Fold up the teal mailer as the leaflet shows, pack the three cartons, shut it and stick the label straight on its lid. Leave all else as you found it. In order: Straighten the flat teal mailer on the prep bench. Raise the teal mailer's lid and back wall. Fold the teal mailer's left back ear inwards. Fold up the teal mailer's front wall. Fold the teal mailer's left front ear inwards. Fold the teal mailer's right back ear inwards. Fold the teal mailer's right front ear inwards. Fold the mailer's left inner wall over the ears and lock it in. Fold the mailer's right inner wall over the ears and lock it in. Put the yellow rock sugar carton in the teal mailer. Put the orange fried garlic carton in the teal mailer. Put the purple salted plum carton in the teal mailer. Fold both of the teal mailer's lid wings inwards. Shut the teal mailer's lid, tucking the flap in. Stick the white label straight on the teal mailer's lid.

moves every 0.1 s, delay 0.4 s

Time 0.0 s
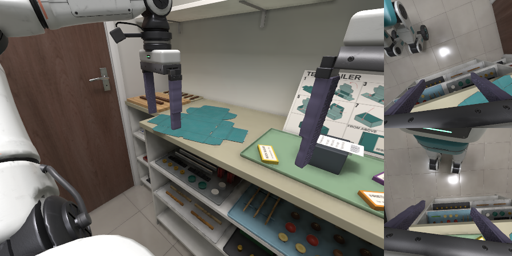C525 R550536286500600500440500580128e564482213 L480544359500600500440500580128e422491314 E554525

hold
R500498500 L500498500
R500494500e500494500 L500494500e500494500
R500489500e500487500 L500489500e500488500
R500483500e500482500 L500484500e500482500
R500479500e500480500 L500479500e500480500
R500474500e499479501 L500474500e501478500
R500475500e499479501 L500475500e501478500
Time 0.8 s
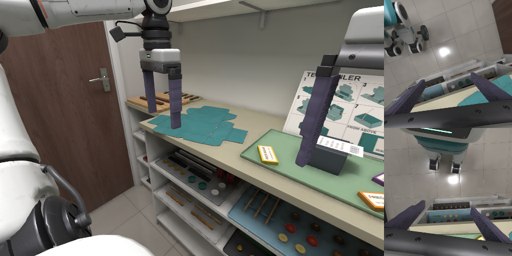C525 R550536286500600500440500580128e564482213 L480544359500600500440500580128e422491313 E554525

R500479500e500479500 L500478500e500479500
R500481500e500479500 L500480500e500479500
R500480500e500479500 L500480500e500479500
R500479500e500479500 L500479500e500479500
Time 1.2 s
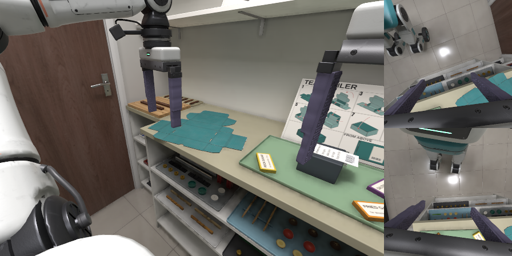C525 R550534286500600500440500580128e564482213 L480542359500600500440500580128e423490313 E554525

R500479500e500479500 L500479500e500479500
R500479500e500479500 L500479500e500479500
R500479500e500479500 L500480500e500479500
R500480500e500479500 L500480500e500480500
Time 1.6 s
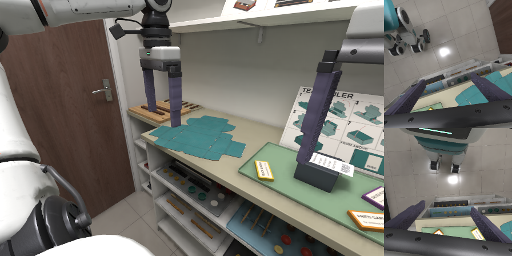C525 R550534286500600500440500580128e563482213 L480542359500600500440500580128e423490313 E554525

R500479500e500480500 L500479500e500480500
R500480500e500480500 L500480500e500480500
R500480500e500480500 L500480500e500480500
R500480500e500480500 L500480500e500480500
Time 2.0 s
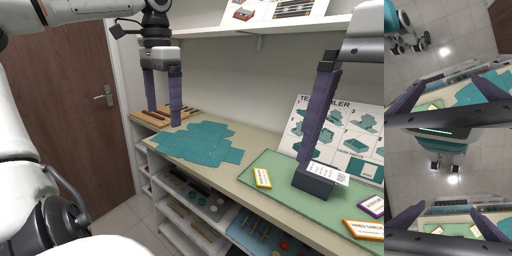C525 R550534286500600500440500580128e563482213 L480543359500600500440500580128e423490313 E554525

R500480500e500480500 L500480500e500480500
R500483500e501480500 L500483500e499481500
R500488500e502481499 L500488500e498483501
R500494500e502489499 L500494500e499490501
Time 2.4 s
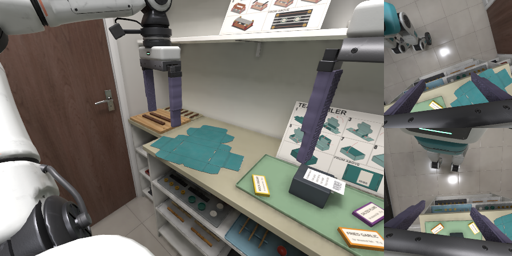C525 R550534286500600500440500580128e563482213 L480542359500600500440500580128e422490313 E554525

L500498500
hold
hold
hold
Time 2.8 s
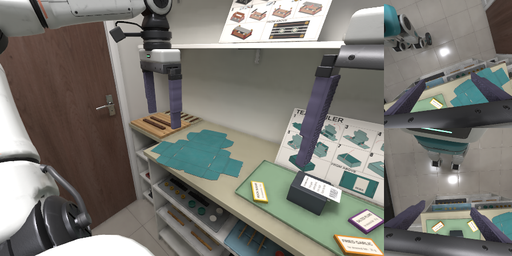C525 R550536286500600500440500580128e564482213 L480544359500600500440500580128e422491314 E554525

hold
B500500502
B500500507
B500500515
B500500523
L499500500 B500500530
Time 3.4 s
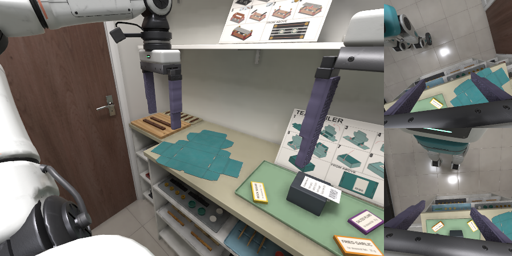C525 R550536285500600500440500580128e564482213 L480544359500600500440500580128e422491313 E554525

B500500537
L499500500 B500500544
R499499501 B500500551
B500500557
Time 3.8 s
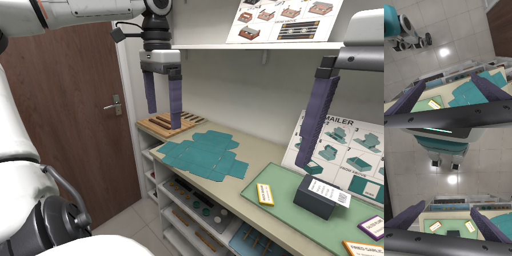C525 R550536286500600500440500580128e564482214 L480544359500600500440500580128e421491313 E554525

B500500562
B500500566
L499500500 B500500571
B500500575
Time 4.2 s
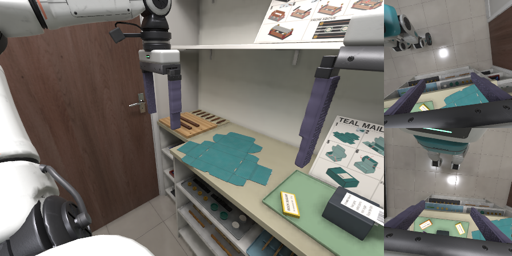C525 R550536286500600500440500580128e564482215 L480544359500600500440500580128e419491312 E554525

R499500500 B500500578
B500500579
B500500581
B500500582
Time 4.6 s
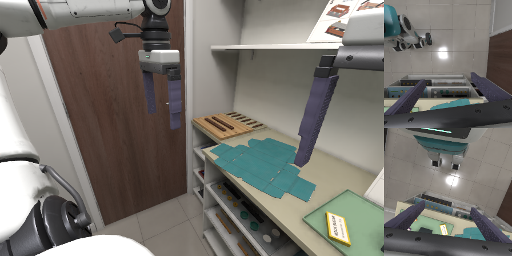C525 R550536286500600500440500580128e564482216 L479544359500600500440500580128e419491311 E554525

B500500582
B500500580
B500500579
B500500577
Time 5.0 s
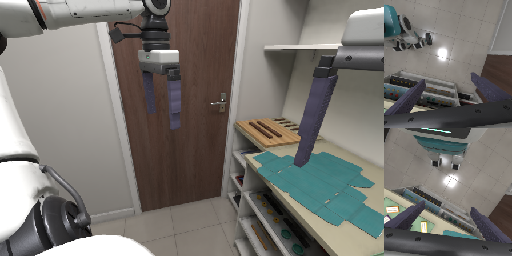C525 R550536286500600500440500580128e564482216 L479544359500600500440500580128e418491311 E554525

B500500574
B500500570
B500500565
B500500560
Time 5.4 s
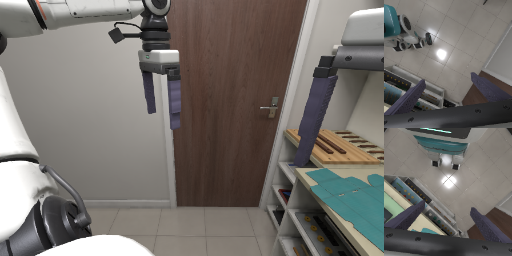C525 R550536286500600500440500580128e564482216 L479544359500600500440500580128e419491311 E554525

B500500555
B500500549
R501500500 L501499500 B500500543
B500500536
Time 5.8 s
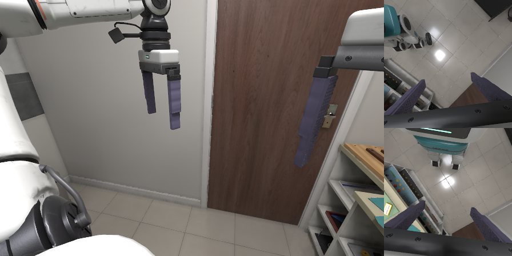C525 R550536286500600500440500580128e564482215 L479544359500600500440500580128e419491312 E554525

B500500528
B500500520
R500500499 B500500513
R501500499 L502500500
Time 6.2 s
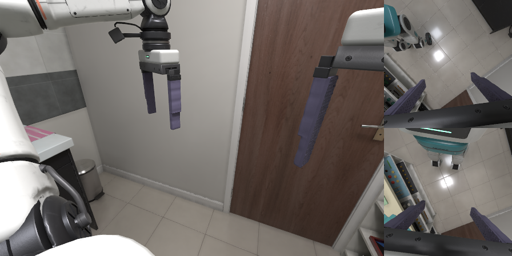C525 R550536286500600500440500580128e564482214 L480544359500600500440500580128e421491313 E554525

B504500501
B511500500
B519500500
L501501501 B527500500
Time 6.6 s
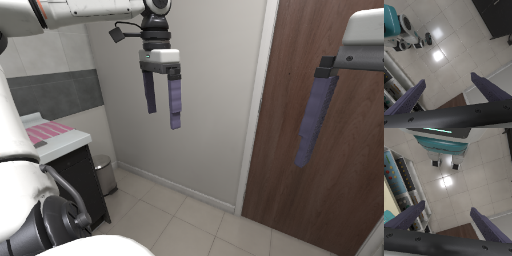C525 R550536286500600500440500580128e564482213 L480544359500600500440500580128e422491314 E554525

B534500500
B541500500
B548500500
B554500500
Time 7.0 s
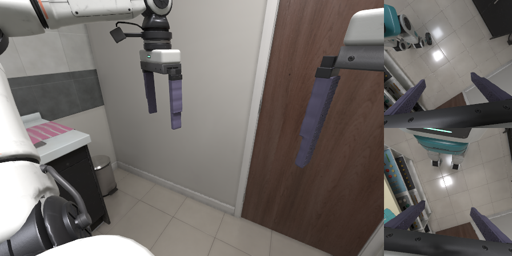C525 R550536286500600500440500580128e566482214 L480544360500600500440500580128e424491315 E554525

B558500499
B562500499
B566500500
B568500500
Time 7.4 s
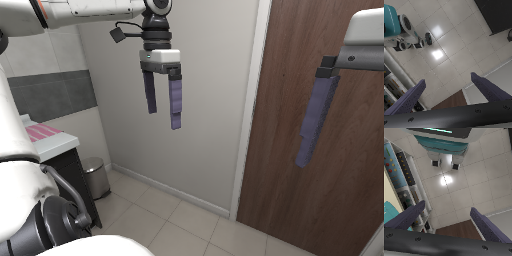C525 R550536286500600500440500580128e567482215 L480544359500600500440500580128e425491316 E554525

B569500499
B569500499
B569500500
B567500500
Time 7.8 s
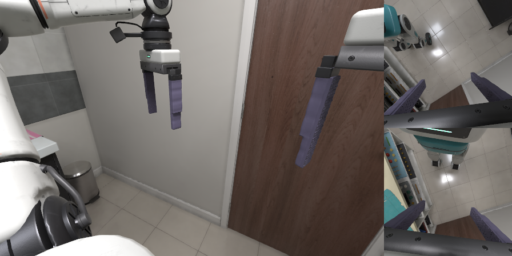C525 R550536286500600500440500580128e567482215 L480544359500600500440500580128e425491316 E554525

B565500500
B561500500
B557500499
B552500499
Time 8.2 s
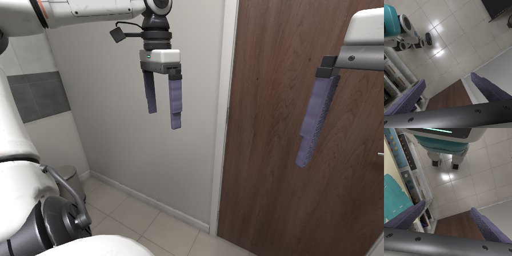C525 R550536286500600500440500580128e567482215 L480544359500600500440500580128e425491316 E554525

B546500500
B539500500
B532500500
B524500500
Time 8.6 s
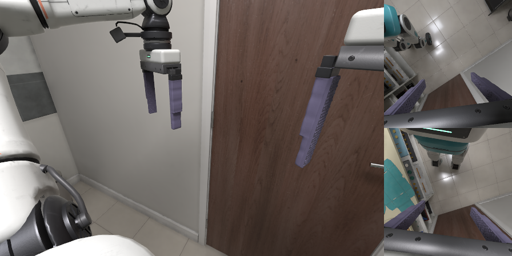C525 R550536286500600500440500580128e566482215 L480544359500600500440500580128e424491315 E554525

B517500500
B509500500
B502500498
B499500492
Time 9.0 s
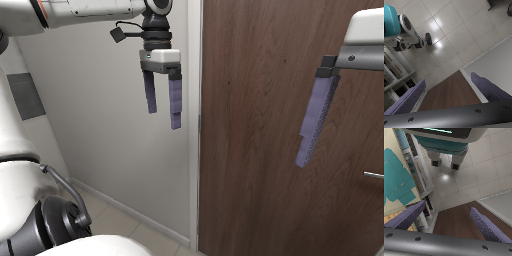C525 R550536286500600500440500580128e565482213 L480544359500600500440500580128e423491314 E554525

B500500483
B500500474
B500500465
L501500500 B501500457
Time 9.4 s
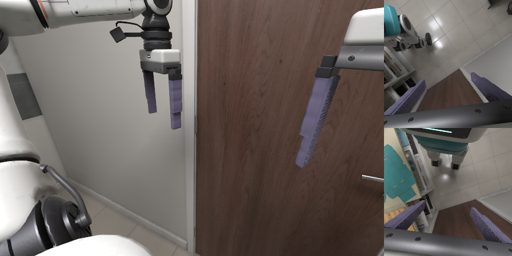C525 R550536286500600500440500580128e564482212 L480544359500600500440500580128e423491314 E554525

B501500450
R501500500 B500500444
R501500499 L501500500 B500500438
B500500432
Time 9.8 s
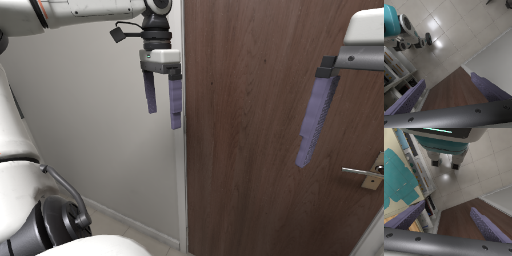C525 R550536286500600500440500580128e564482212 L480544359500600500440500580128e424491315 E554525

B500500428
B500500424
B500500422
B500500420
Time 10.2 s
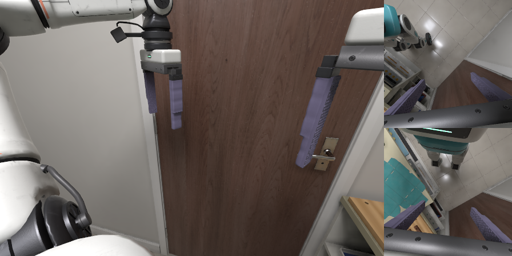C525 R551536285500600500440500580128e564482211 L480544360500600500440500580128e425491316 E554525

B500500419
B500500420
B500500422
B500500424
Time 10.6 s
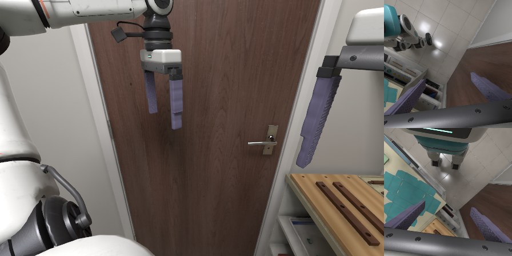C525 R551536285500600500440500580128e564482210 L480544359500600500440500580128e426490316 E554525

B500500427
B500500431
B500500436
B500500443
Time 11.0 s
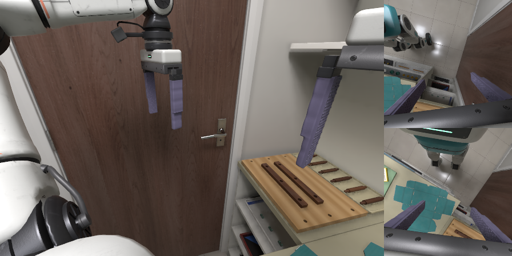C525 R551536285500600500440500580128e564482210 L480544359500600500440500580128e426490316 E554525

B500500450
B500500457
B500500464
L499500500 B500500472
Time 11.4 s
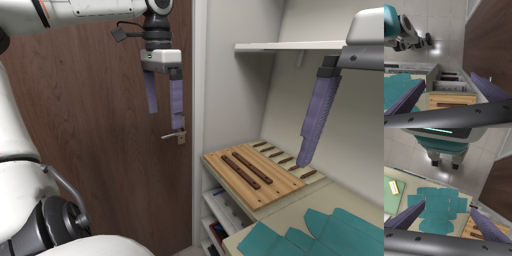C525 R550536285500600500440500580128e564482211 L480544360500600500440500580128e425490315 E554525

R499500501 B500500481
B500500491
L499501500
hold
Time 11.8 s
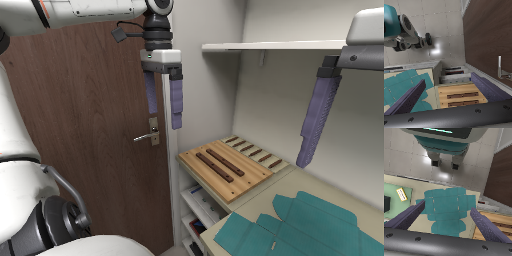C525 R551536285500600500440500580128e564482212 L480544360500600500440500580128e423490314 E554525

hold
hold
E498501
E484506
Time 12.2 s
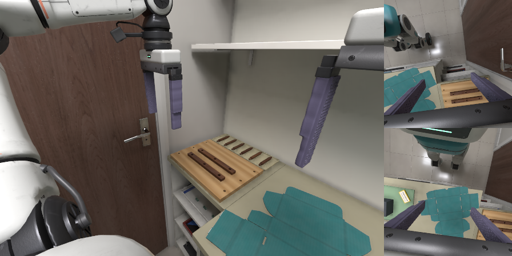C525 R550536286500600500440500580128e564482213 L480544359500600500440500580128e422491314 E554525

E458516
E425528
E394540
E371549
E358554
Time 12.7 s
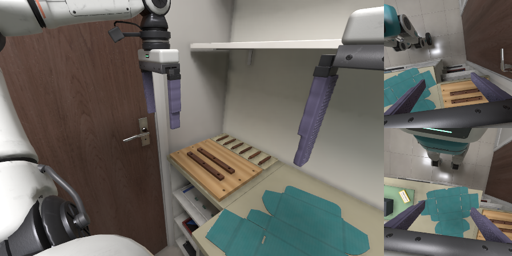C526 R548536287500600500437500578128e564482215 L475544359500600500437500578128e419490311 E552526

E357554
E369549
E392541
E424529
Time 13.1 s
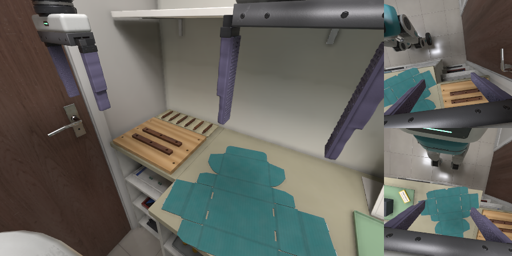C536 R517532303500600500409500542128e563478246 L420540335500600500409500542128e390487267 E525536

hold
hold
hold
hold
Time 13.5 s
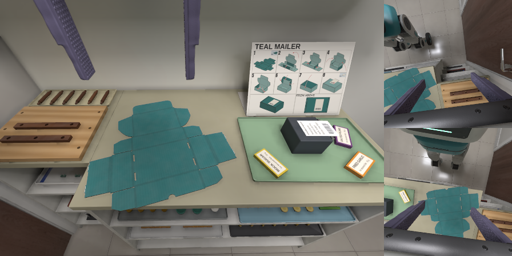C548 R475527302500600500401500488128e545474278 L376536278500600500401500488128e387482205 E494548

hold
hold
hold
hold
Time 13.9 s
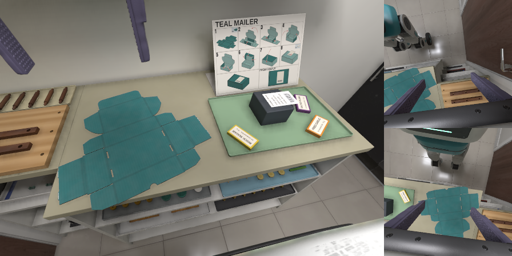C550 R468527300500600500402500478128e540473282 L372535266500600500402500478128e390482194 E488550

L498503498500499500500
L494508494500496499500
L491514491501493497500e490515490
L488521488501491496500e485522487
L487528486500490495500e483528487
L489535487500489495500e482534487
L494542491499489494500e480540490
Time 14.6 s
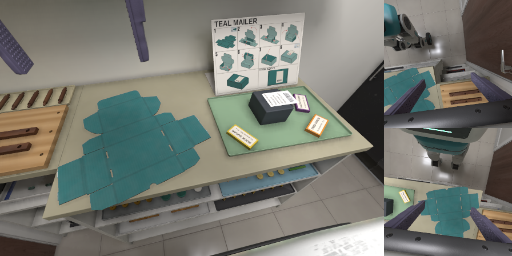C550 R468527300500600500402500478128e540473282 L370537264501600500403501474128e388485192 E488550

L500548497498490494500e478544497
L506551504498492494500e479547502
L513550512498494494500e480549509
L520548519498496496500e482548517
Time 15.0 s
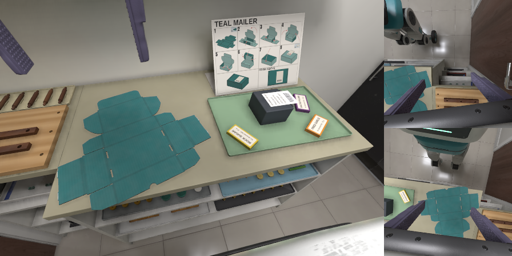C550 R468527300500600500402500478128e540473283 L366551259509600502409509459128e380500186 E488550

L526543526498499498500e484544526
L531536531498501500500e487539533
L534529534499503502500e491533538
Re500500500 L534523534500504504500e494526539
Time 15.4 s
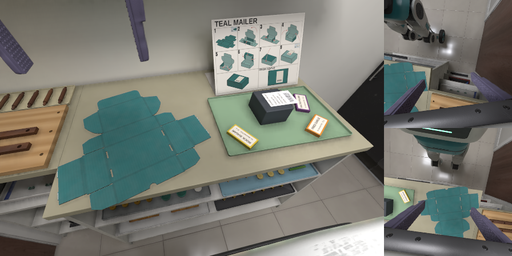C550 R468527300500600500402500478128e540473283 L370573262518598501416516449128e371521190 E488550

L533515533501505505500e496517539
L530508531502505506500e499511537
L526505526503504506500e501508531
L521503521503504506500e502504526
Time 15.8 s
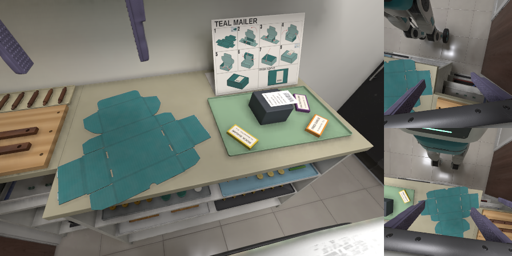C550 R468527300500600500402500478128e540473282 L383588276517599498414514450128e367536206 E488550

L516501516503503505500e502500520
L511500511502502503500e502500514
L506499505e501499507
hold
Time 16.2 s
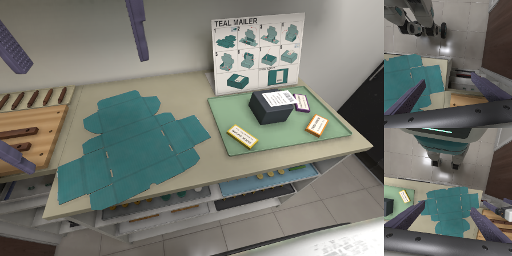C550 R468527300500600500402500478128e540473282 L395592289507600499410506457128e367540221 E488550

L500500500
hold
hold
R503507505500499500500 L501501501
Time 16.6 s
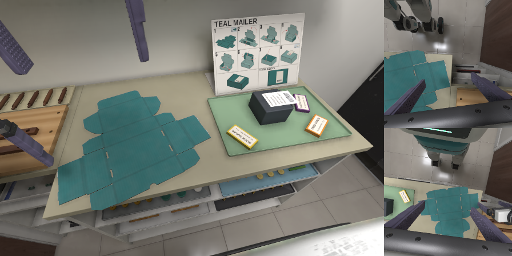C550 R468527300500600500402500478128e540473282 L400592293503600501409503459128e367539225 E488550

R506516510500498500500 L502503502
R511529519500497501500 L504506505500499500500
R516541527500496501500 L506508506
R519547532499496501500e519514523 L507509507501499500500
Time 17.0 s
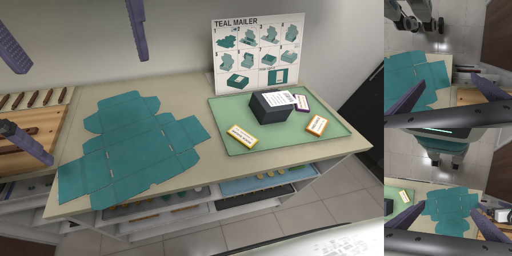C550 R469528301500600500403500478128e541474283 L400592293503600501409504459128e367539225 E488550

R519549533499495501500e518516522 L507509507501498500500
R518549532500495501500 L507509507500498500500
R519549532500495501500 L507509507
R519549532500495501500 L508509507500499499500
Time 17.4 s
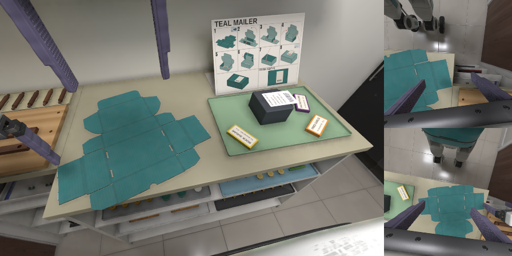C550 R475544311499600499404499473128e548479292 L402595295503600502409504458128e368541227 E488550

R519549532500495501500e511524518 L508509507500498499500
R519549533500495501500e509524516 L507509507
R519549533501495501500 L507510507501499500500
R519550533501495501500 L507510507501498500500
